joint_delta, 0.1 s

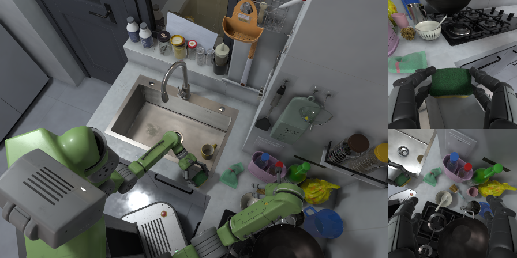R joints -7 26 49 52 133 148 153, 640 -77 1173, 20 23 -95, 93 -36 10, 126, tips 18 -74 147, 18 74 147, -18 74 147, -18 -74 147. L joints 27 -23 37 63 90 -109 20, 417 138 868, 27 -78 -56, -94 -33 0, 63, tips 19 40 147, 18 -39 147, -18 -41 147, -18 38 146. Torso joints 836. Camera 292 -154 2217, 14 38 -91, 93 -37 -1

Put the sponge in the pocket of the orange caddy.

R500500500500500499500500 L498490520512513483527499t500500501i500500500m500505500r500496500
